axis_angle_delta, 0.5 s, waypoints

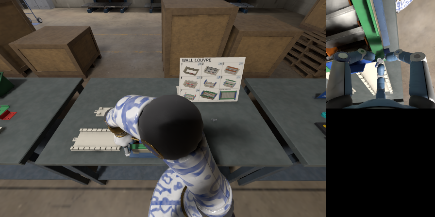R 295 332 929, 1 1 -100, -71 71 0, 25, tips 0 -22 132, 17 11 132, -17 10 132. Base. Head 0 49. Camera 18 151 1544, 66 0 -75, 0 -100 0

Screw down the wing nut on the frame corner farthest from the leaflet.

position: -4.0 1.8 1.0; gripper: 7.2; thumb: 0.0 -2.2 1.4; index: 2.1 1.1 1.4; middle: -2.1 1.2 1.4
base: 0.0 0.0 0.0
